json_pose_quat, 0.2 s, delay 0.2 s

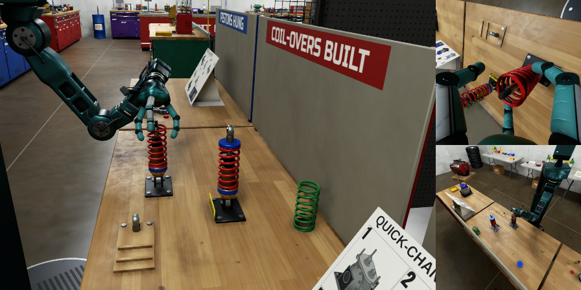R 300 -341 191, -31 -51 -80, 57 58 -59, 95, tips 0 -55 152, 48 28 153, -48 28 153. Base. Camera -209 -1233 566, 60 71 -38, 77 -64 3
{"arm": {"position": [0.300, -0.341, 0.191], "rotation": [0.057, -0.341, -0.886, 0.308], "gripper": 0.095, "thumb": [0.000, -0.055, 0.152], "index": [0.048, 0.028, 0.153], "middle": [-0.048, 0.028, 0.153]}, "base": [0.000, 0.000, 0.000]}

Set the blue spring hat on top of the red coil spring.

{"arm": {"position": [0.324, -0.319, 0.223], "rotation": [0.050, -0.313, -0.899, 0.301], "gripper": 0.085, "thumb": [0.000, -0.053, 0.152], "index": [0.046, 0.027, 0.153], "middle": [-0.046, 0.027, 0.153]}}
